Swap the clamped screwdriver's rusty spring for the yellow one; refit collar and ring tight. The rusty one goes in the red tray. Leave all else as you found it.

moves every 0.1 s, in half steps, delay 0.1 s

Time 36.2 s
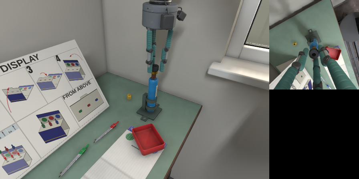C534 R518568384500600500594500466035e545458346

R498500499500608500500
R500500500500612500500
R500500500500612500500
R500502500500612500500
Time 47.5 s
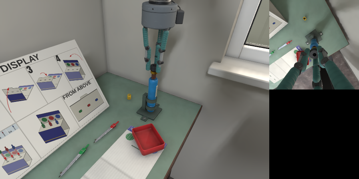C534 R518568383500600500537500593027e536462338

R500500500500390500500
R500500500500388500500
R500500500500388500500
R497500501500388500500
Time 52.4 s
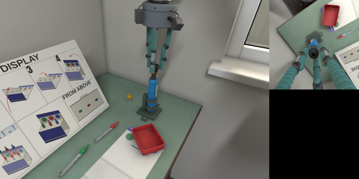C534 R518568383500600499446499416035e542458344

R500500500500612500500
R500500500500610500500
R500500500500610500500
R500500500500610500500
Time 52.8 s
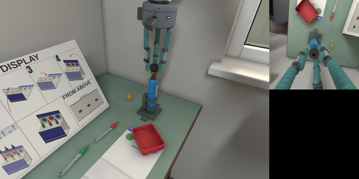C534 R518568383499600499404499474035e541458343

R500500500500612500500
R498500499501612498500
R498500499501612498500
R500500500500610500500
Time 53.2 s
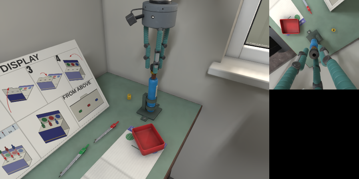C534 R518568383500600500422500563035e538459341

R502500501502610501500
R502500501500610500500
R498500499500610500500
R497500501500612500500
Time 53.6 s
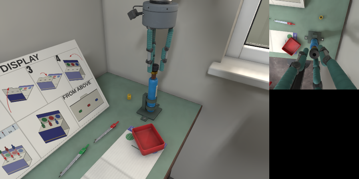C534 R518568383499600500494500600035e537460339

R500500500501610498500
R502500501501582498500
R501500498500538500500
R500500500
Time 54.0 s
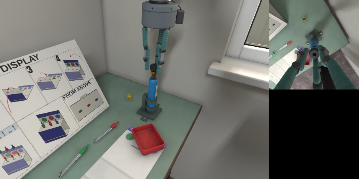C534 R518568383500600500549500587035e536461338

R499500502500500500483
hold
R500500500
hold
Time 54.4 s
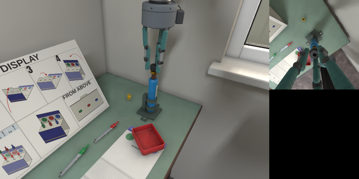C534 R518568384500600500550500587030e536462338

hold
hold
hold
R498500499500470500500
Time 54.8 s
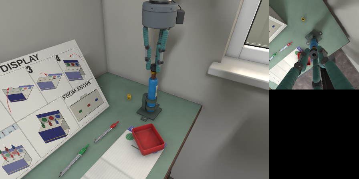C534 R518568384500600500550500587027e536462338

R498500499500426500500
R498500499500398500500
R499500497500390500500
R499500497500388500500
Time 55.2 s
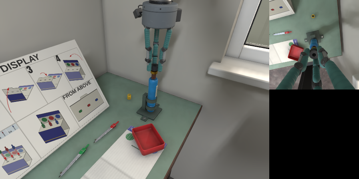C534 R518568384500600500496500600027e537461339

R498500499500388500500
R498500499500388500500
R498500499500390500500
R498500499500390500500
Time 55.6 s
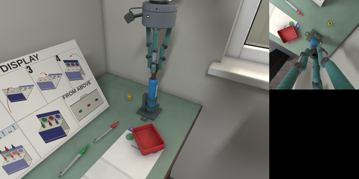C534 R518568384500600500423500564027e538459340

R498500499500388500500
R498500499500388500500
R498500499500388500500
R498500499500388500500
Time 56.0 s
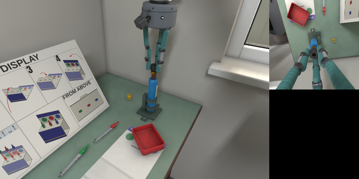C534 R518568383500600500401500486027e540458342

R498500499500388500500
R498500499500388500500
R498500499500388500500
R498500499501390498500
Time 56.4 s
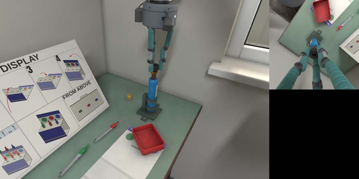C534 R518568383500600500444500417027e541458343

R497500501501390498500
R497500501500388500500
R497500501500388500500
R496498499500388500500
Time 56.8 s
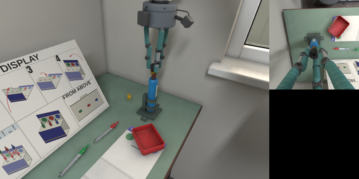C534 R518568383500600500524500403027e543458345

R496498499500388500500
R496496499500390500500
R496494499500388500500
R496494499500418500500
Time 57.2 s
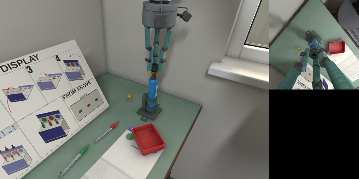C534 R518567384500600500593499462027e545458345

R496496499500462500500
hold
hold
R498482499
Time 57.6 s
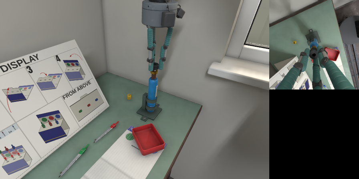C534 R518567384501600500598499479027e545458345

R499464497
R508452490500504500500
R521452478500504500500
R541472453500504500500
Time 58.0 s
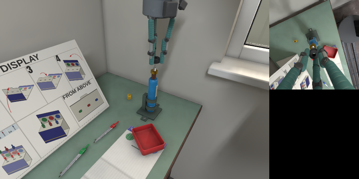C534 R520558381500600500597500477027e549453340

R557496431
R562518423500504500500
R559538426498504499500
R541568447496504499500
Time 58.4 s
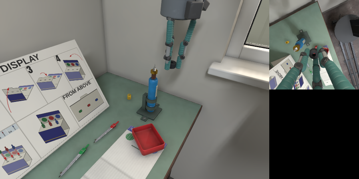C534 R531559368499600501597501475027e556446333

R523592472
R508604490499504497500
R503606499
R500606500502502501500
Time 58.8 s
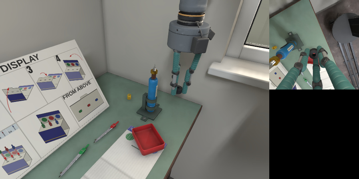C534 R535580362501600499596499472027e552451339

R500602500501502503500
R500588500
R498574499
R500568500
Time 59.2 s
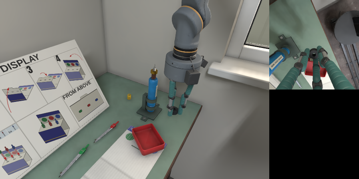C534 R535602362500600499596500471027e541470355

R500566500
R499564502
R499552502
R500534500
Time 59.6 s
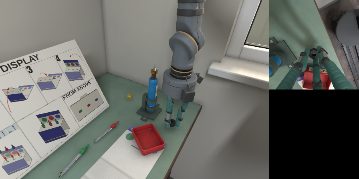C534 R535615362500600499596500471027e537481359

R501516498
hold
R500504500
hold
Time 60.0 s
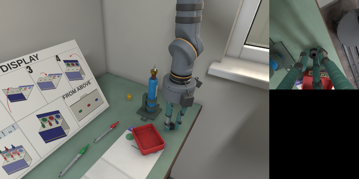C534 R535618362500600500596500471027e536485360

R500500500
hold
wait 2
R500500500500500500513
hold
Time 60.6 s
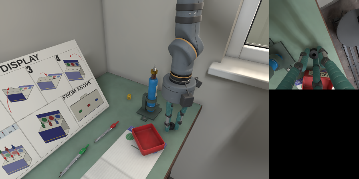C534 R535618362500600500596500471027e536485360

hold
hold
hold
R500490500
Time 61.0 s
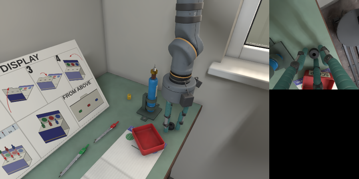C534 R535618362500600500596500471039e536485360

R501476498
R500450500
R500424500
R500418500
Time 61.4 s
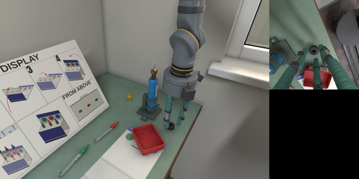C534 R535610362500600500596500471040e538479358

R500426500
R500432500500502500500e517440464
R500424500500506500500e520436456
R498408499499512497500e532430441
